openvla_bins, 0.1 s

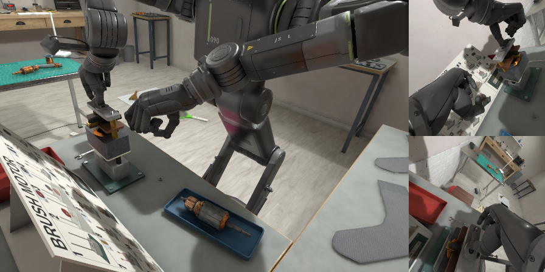R -288 -88 652, -7 85 52, -64 -43 63, 10, tips 17 29 106, 17 65 108, 6 43 75, -10 40 66, -21 39 60. L -123 0 531, -36 82 44, 91 22 35, 10, tips 17 -29 106, 18 -65 108, 6 -43 74, -10 -40 66, -21 -39 59. Base. Camera 1303, 6 -85 -52

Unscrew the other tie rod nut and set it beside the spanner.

128 128 128 128 128 128 28 128 130 128 128 126 128 128 128 128 128 128 128 128 128 128 128 128 128 128 128 128 27 128 128 128 128 128 128 128 128 128 128 128 128 128 128 128 128 128 128
